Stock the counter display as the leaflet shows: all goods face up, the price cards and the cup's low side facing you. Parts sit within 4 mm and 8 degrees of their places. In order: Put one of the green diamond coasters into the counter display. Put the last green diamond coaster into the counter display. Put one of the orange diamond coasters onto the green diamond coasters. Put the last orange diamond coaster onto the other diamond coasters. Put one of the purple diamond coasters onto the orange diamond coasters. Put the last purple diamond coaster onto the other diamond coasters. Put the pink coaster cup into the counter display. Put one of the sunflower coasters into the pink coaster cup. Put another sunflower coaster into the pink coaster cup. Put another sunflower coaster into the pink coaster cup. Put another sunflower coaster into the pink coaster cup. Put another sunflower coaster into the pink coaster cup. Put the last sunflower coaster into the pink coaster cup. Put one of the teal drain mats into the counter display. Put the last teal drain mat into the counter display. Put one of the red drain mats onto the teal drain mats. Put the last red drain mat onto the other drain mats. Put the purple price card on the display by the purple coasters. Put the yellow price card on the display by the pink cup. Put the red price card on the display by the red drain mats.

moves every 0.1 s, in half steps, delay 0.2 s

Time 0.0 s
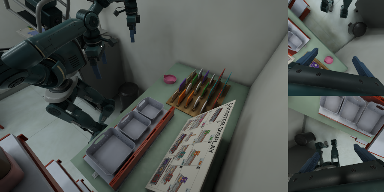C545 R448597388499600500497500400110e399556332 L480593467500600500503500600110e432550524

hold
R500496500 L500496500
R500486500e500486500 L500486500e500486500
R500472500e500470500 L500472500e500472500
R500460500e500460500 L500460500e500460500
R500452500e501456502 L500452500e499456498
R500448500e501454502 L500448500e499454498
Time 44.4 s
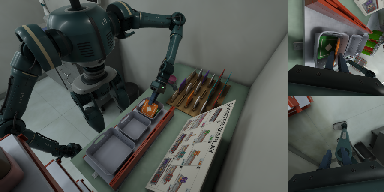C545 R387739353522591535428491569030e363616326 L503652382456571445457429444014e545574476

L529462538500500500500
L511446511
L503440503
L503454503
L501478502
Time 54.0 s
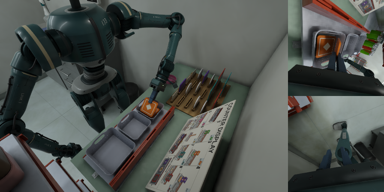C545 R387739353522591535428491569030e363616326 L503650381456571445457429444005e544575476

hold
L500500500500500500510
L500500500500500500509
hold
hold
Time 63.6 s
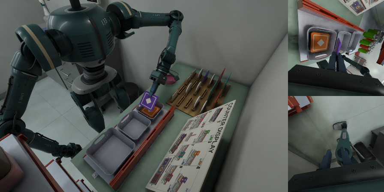C545 R387739353522591535428491569030e363616326 L502635381456571445456430444005e543573482

L501510502e501498497
L501528502498498501500e500504496
L502542499
L501550502
L501548502
L501542502
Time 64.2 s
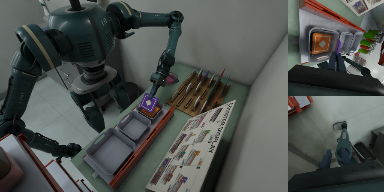C545 R387739353522591535428491569030e363616326 L503642381456570444457429444005e544575480

L502528499
L500512500
L500502500
hold
hold
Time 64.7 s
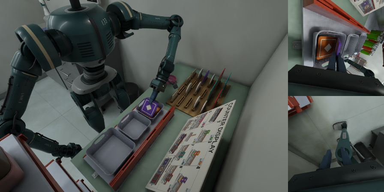C545 R387739353522591535428491569030e363616326 L503649381456570444457429445005e543578479

L501502502502500499510
L500502500502500499509
hold
hold
L516504520
L542510555
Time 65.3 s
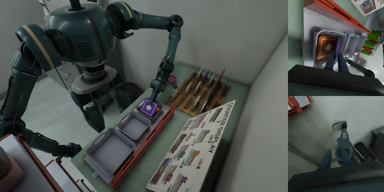C545 R387739353522591535428491569030e363616326 L503650381456571444457429444014e543578479

L550498565
L530464540
L509438514
L503430503
L503446503
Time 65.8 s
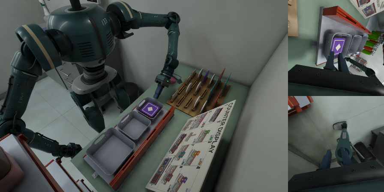C545 R387739353522591535428491569030e363616326 L511646392456571444457429444014e540575492

L503472501
hold
hold
hold
L520502514500510496510
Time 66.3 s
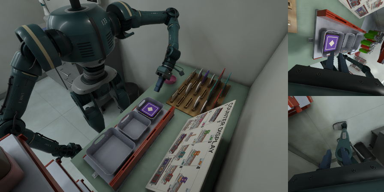C545 R387739353522591535428491569030e363616326 L511637392456571444457429444014e539572494

L541502529500520489500
L558502540501528485500
L566504544504532482500
L571504546503534480500
L571504546503534480500
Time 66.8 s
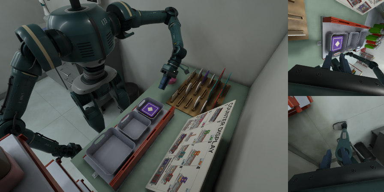C545 R387739353522591535428491569030e363616326 L522637400454576454440435453024e538571497

L571502548503534480500
L573502547503534480500e503488497
L573504547503534480500
L573504545503534480500
L571504548503534480500
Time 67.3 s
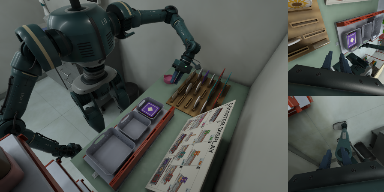C545 R387739353522591535428491569030e363616326 L542638412457585469418449475024e538569497

L573504545503534480500
L573502545503534480500
L574502545503534480500
L573504545503532480500
L573504547503534480500
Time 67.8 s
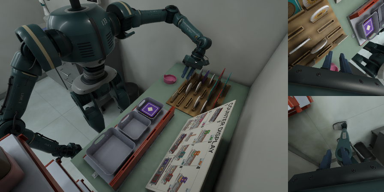C545 R387739353522591535428491569030e363616326 L561639424466592483406466502024e539569495

L575502546503534480500
L576502544503534480500e508490486
L574502545503534480500e505492490
L574502545503534480500
L575502546503534480500
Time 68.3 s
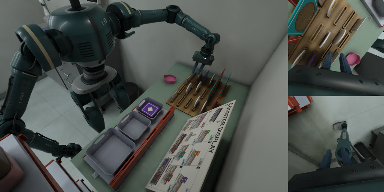C545 R387739353522591535428491569030e363616326 L581639436480598494406483531024e540568493

L576502544503534480500
L574504543503532480500
L566506539504530482500
L548520527501522487500
L527532515501512491500
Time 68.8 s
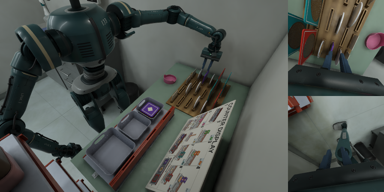C545 R387739353522591535428491569030e363616326 L600640448496600500418497557024e541569490

L511526507
hold
hold
hold
L502522499500502500500
L501542497
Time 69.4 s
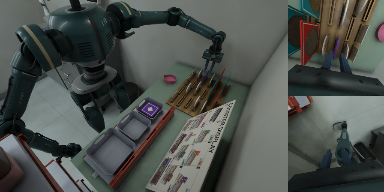C545 R387739353522591535428491569030e363616326 L604645450500600500421500561024e541570489

L499550498
L499540498
L500524500
hold
hold
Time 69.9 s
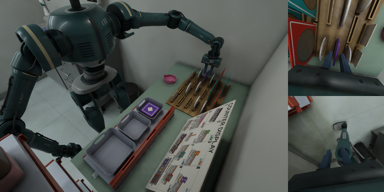C545 R387739353522591535428491569030e363616326 L604655449500600500422500562024e542574485

hold
hold
L500500500500500500476
hold
hold
hold
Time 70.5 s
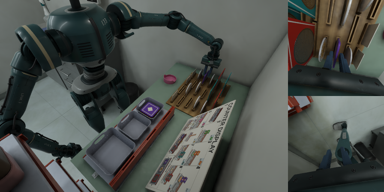C545 R387739353522591535428491569030e363616326 L604655450500600500422500562010e542574485

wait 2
L500496500
L500468500
L500436500
L500408500
L494398496498498501500
